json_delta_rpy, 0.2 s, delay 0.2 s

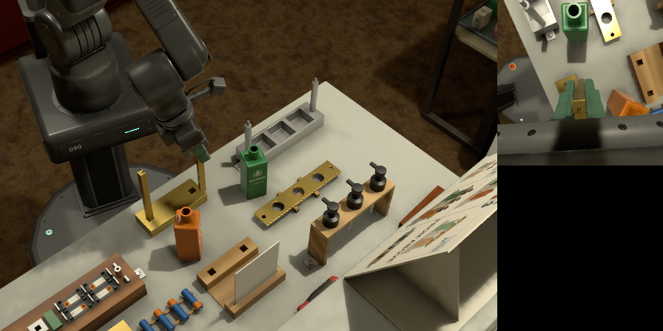R 410 136 177, 0 32 -95, 100 -1 0, 12. Camera 1202 -127 1128, -58 27 -77, 41 91 0

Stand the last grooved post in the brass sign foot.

{"arm": {"position": {"x": -14.1, "y": -2.9, "z": -7.8}, "rotation": {"roll": -0.2, "pitch": 0.0, "yaw": 6.1}, "grip": 0.00}}
